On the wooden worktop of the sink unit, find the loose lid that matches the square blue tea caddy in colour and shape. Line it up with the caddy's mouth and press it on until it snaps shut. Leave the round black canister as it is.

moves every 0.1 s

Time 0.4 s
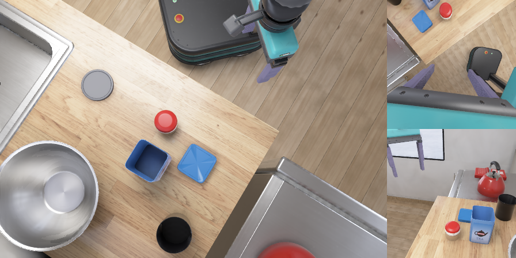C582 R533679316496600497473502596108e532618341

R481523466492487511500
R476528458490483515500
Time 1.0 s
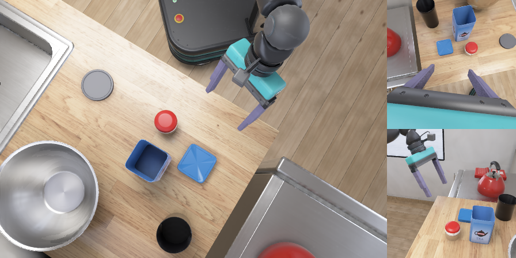C582 R518698288470589465435507575108e535639337

R475533452486479519500
R477532454487481517500
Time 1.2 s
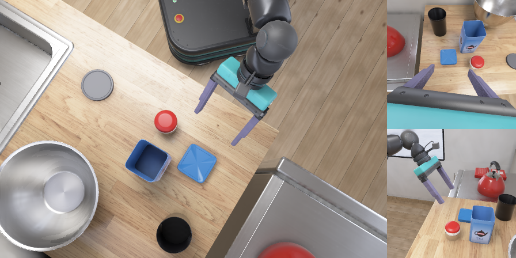C582 R513706278464580452423504564108e534650336

R479531457488483515500
R482527465492488510500
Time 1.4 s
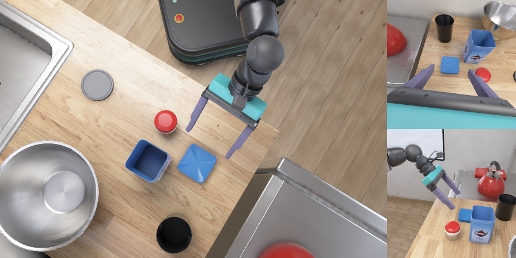C582 R508712269463573443416501555108e532660335

R486522474496494504500
R491514484
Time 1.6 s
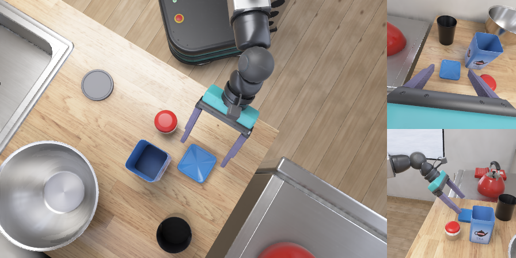C582 R506716265463571440415500552108e529666332

R496507493499500500500
R499502498
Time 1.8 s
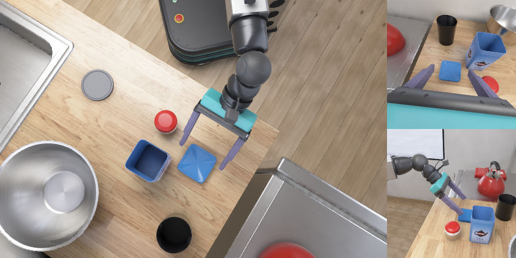C582 R505717264463571440415500552108e529668331

hold
hold
R499501499
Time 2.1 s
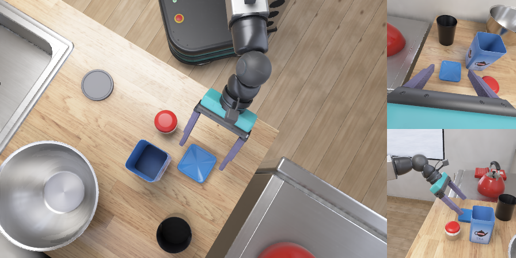C582 R505717264463571440415500552108e529668331

R496509495
R493518490
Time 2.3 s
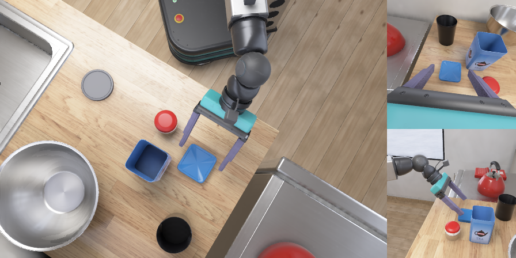C582 R505719263463571440415500552108e528669330

R492525487
R493526488
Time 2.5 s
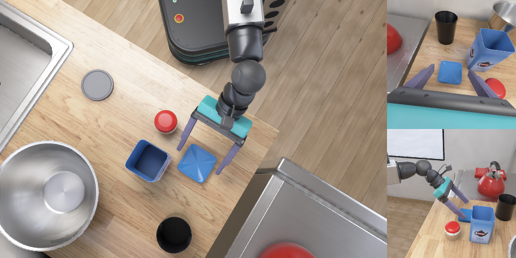C582 R503722261463571440415500553108e527673327

R496522493
R498515497
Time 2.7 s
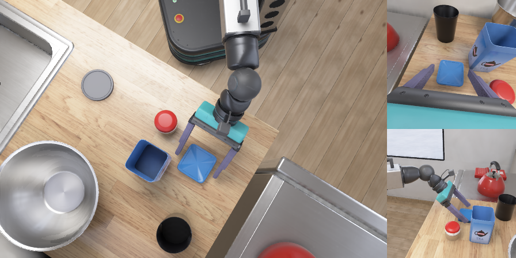C582 R502729258463571440415500552108e526678325

R500508500
hold
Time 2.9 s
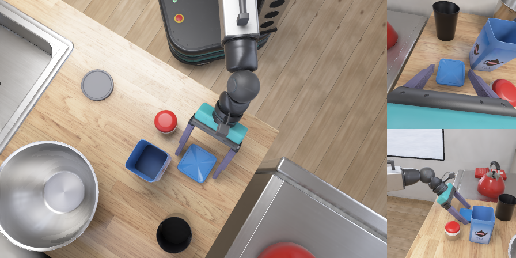C582 R502731258463571440415500553108e526680325

hold
R500499500500500500465
hold
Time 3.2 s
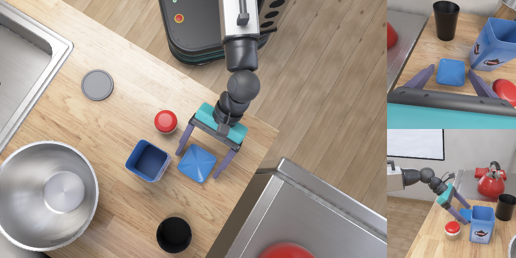C582 R502731258463571440415500552108e526679325

hold
hold
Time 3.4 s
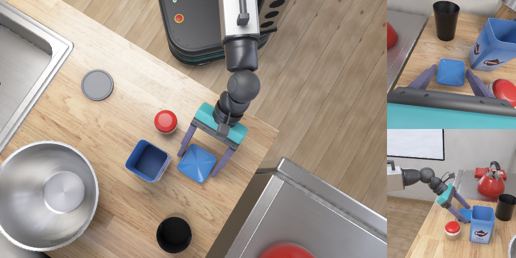C582 R502731258463571440415500552089e526679325

hold
hold
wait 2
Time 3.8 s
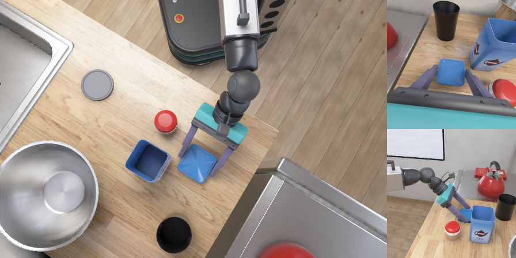C582 R502731258463571440415500552089e526679325

R500490500
R501478500
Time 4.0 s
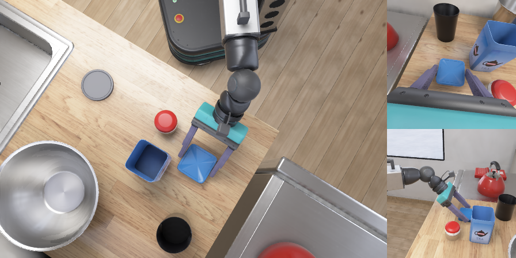C582 R502728258463571440415500552089e526678325

R503464500
R503454500
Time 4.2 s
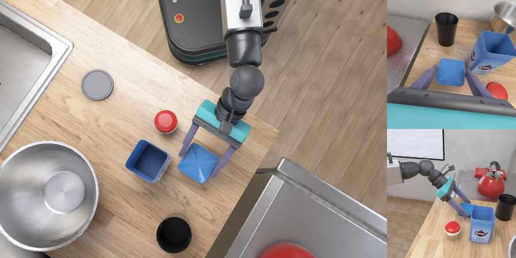C582 R503720258463571440415500552089e526672325

R503447500
R501444500
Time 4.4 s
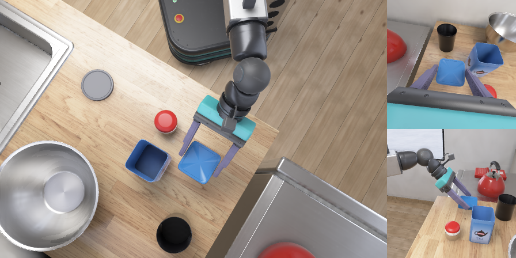C582 R503708258463571440415500552089e527663325

R494444500
R484449500
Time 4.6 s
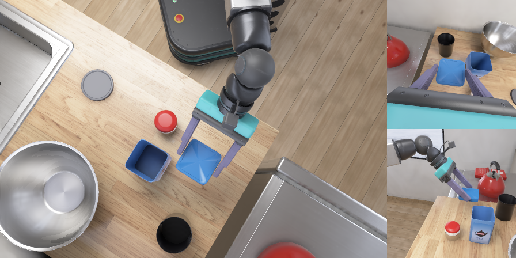C582 R502696258463571440415500552089e526653325

R468465500
R454483500500499500500
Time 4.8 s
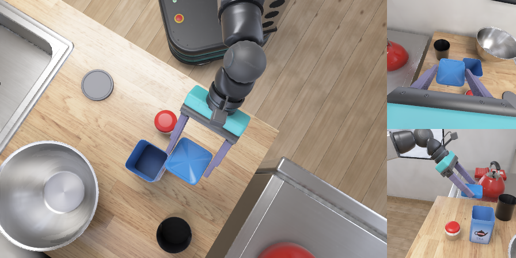C582 R494690258463571440415500552089e521645325

R446498501
R447504501500499500500
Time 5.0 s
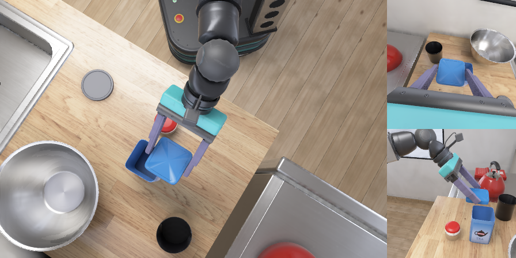C582 R483690258464571440414500551089e511644325

R458507501
R469507501
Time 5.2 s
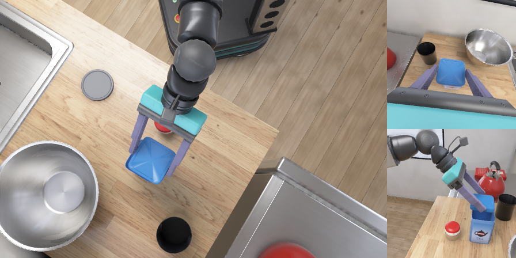C582 R474692259465571439414500551089e503646325

R482504501
R492502500
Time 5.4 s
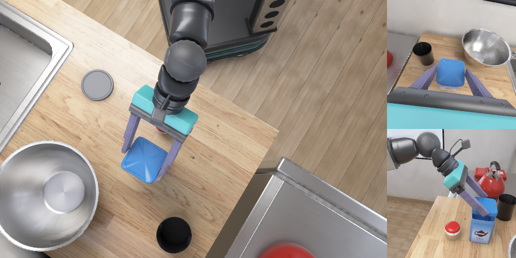C582 R471693259464571440414500551089e499647326

hold
R500500500
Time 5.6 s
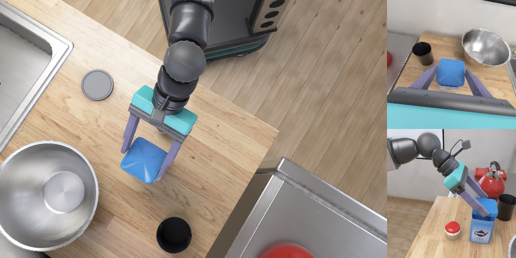C582 R471693259464571440414500551089e499647325

hold
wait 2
R500505500
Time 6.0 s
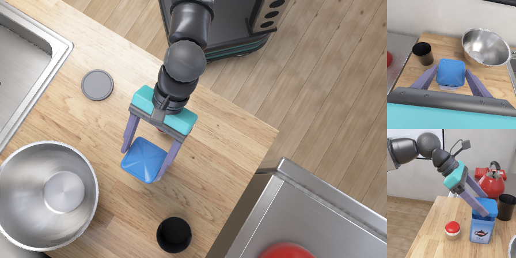C582 R471693259464571440414500551089e499647326

R500510501500499500500
R500513501
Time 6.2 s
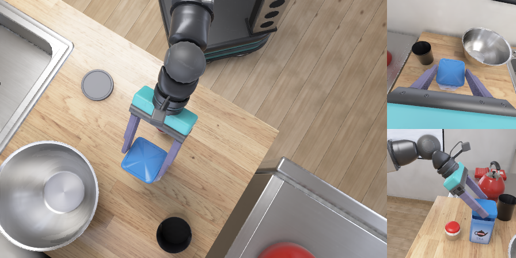C582 R471695259464571439414500551089e499649326

R500512500
R500510500
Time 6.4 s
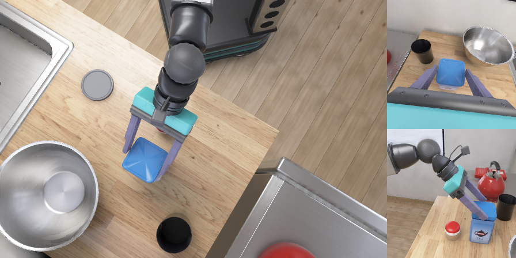C582 R471697259465571439414500550089e499651326

R500509500
R500505500
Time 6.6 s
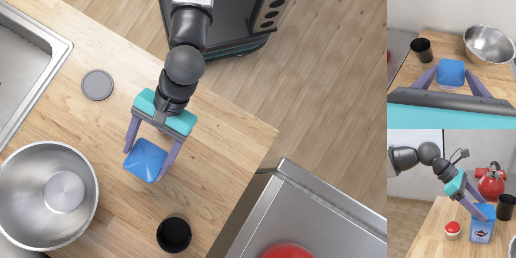C582 R471699259465571439414500550089e499652326

hold
hold
R500501500
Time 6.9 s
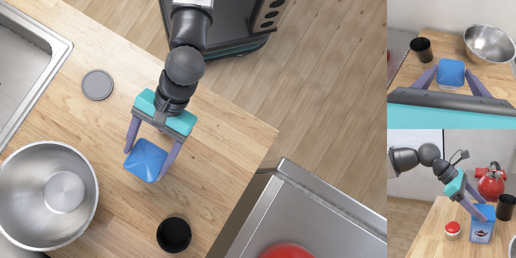C582 R471700259465571439414500550089e499653326

R500504500
R500505500
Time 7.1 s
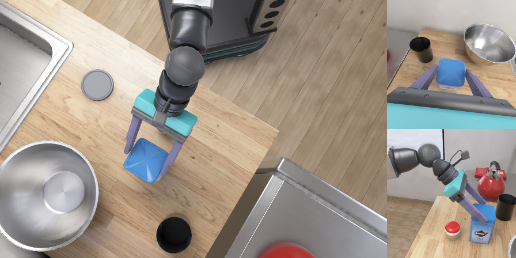C582 R471701259465571439414500550089e499653326

R500506500
R500506500
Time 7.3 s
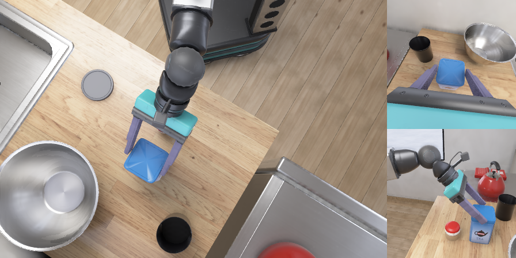C582 R471701259465571439414500550089e499654326

R500507501
R500510500
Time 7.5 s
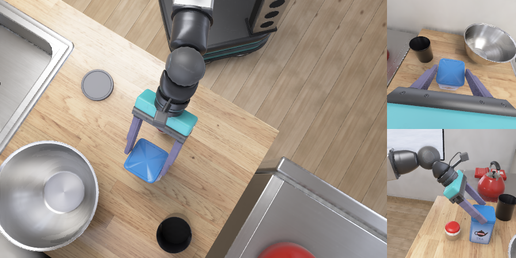C582 R471701259464570439414500550089e499655326

R500512500
R500514500
